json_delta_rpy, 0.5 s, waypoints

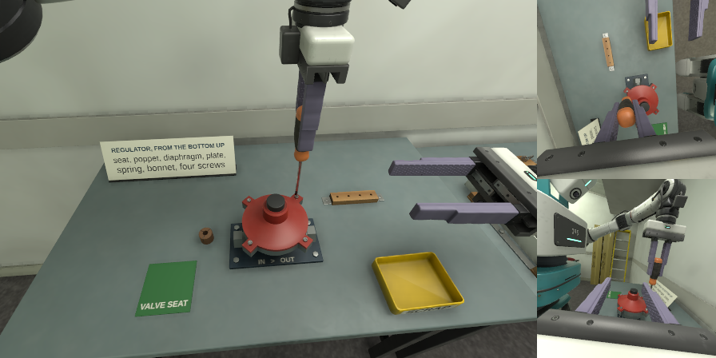R 375 -201 240, 0 100 0, 100 0 0, 71. L 479 -59 254, 0 0 -100, -100 -7 0, 29. Base. Head 0 46. Camera 151 0 489, 70 0 -72, 0 -100 0

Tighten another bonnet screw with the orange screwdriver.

{"right": {"position": {"x": -0.1, "y": 0.0, "z": -0.3}, "rotation": {"roll": 0.1, "pitch": 0.0, "yaw": 0.1}}, "left": {"position": {"x": -2.0, "y": 1.3, "z": 0.5}, "rotation": {"roll": -0.4, "pitch": 0.2, "yaw": 66.9}, "grip": 0.00}, "base": {"forward": -0.1, "left": 0.0, "turn_left": 0.0}, "head": {"pan": -0.1, "tilt": -0.1}}
